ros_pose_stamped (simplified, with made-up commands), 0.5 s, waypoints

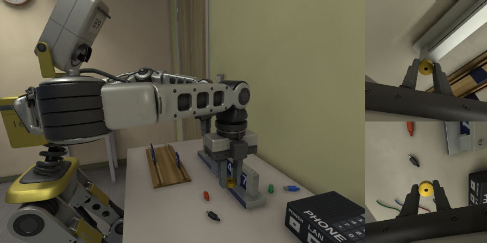R 479 -390 130, 0 1 -100, 100 2 0, 26. L 574 6 118, 0 0 -100, -81 -58 0, 26. Base. Camera 278 -754 392, 23 94 -26, 97 -25 -4
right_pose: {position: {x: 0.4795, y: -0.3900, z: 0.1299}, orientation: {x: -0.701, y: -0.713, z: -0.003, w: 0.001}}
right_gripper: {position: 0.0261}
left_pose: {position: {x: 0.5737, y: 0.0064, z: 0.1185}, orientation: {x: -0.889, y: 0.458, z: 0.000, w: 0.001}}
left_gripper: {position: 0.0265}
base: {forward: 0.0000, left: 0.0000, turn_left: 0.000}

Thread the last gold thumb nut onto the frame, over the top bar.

right_pose: {position: {x: 0.5720, y: -0.3521, z: 0.1649}, orientation: {x: -0.283, y: -0.959, z: 0.000, w: -0.002}}
right_gripper: {position: 0.0001}
left_pose: {position: {x: 0.5738, y: 0.0064, z: 0.1175}, orientation: {x: -0.889, y: 0.458, z: 0.000, w: 0.001}}
left_gripper: {position: 0.0001}
